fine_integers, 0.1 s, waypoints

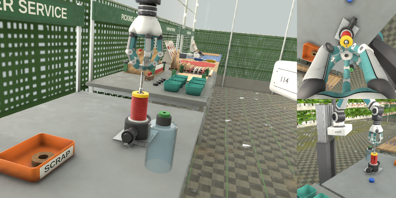R 470 -318 251, -1 0 -100, -66 75 0, 27, tips 0 -21 146, 19 -6 147, 13 18 147, -12 17 146, -20 -6 146. Base. Camera 545 454 353, -13 -96 -27, -99 11 9
47036,-31811,25101,11119,-29334,-39,2659,0,-2111,14613,1947,-630,14669,1257,1780,14650,-1166,1744,14598,-1957,-632,14577,0,0,0

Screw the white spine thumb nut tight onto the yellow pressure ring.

47024,-31772,24864,11001,-29437,-1,1181,0,-63,13367,-953,370,12570,-289,-889,12649,408,-591,12796,444,567,12877,-20,9,0
